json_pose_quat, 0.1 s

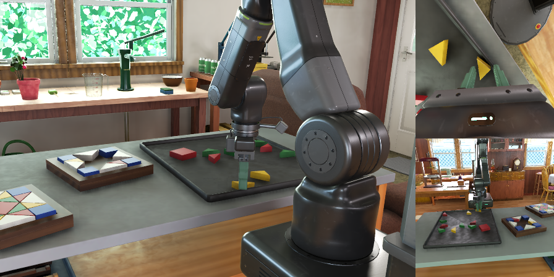R 392 -28 893, 0 0 -100, -82 57 0, 41. Base. Camera -445 547 1278, 84 -47 -26, -48 -87 2
{"arm": {"position": [0.392, -0.028, 0.893], "rotation": [0.002, 0.465, -0.885, -0.001], "gripper": 0.041}, "base": [0.000, 0.000, 0.000]}

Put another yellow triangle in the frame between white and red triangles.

{"arm": {"position": [0.393, -0.028, 0.894], "rotation": [-0.001, 0.465, -0.885, -0.002], "gripper": 0.024}}
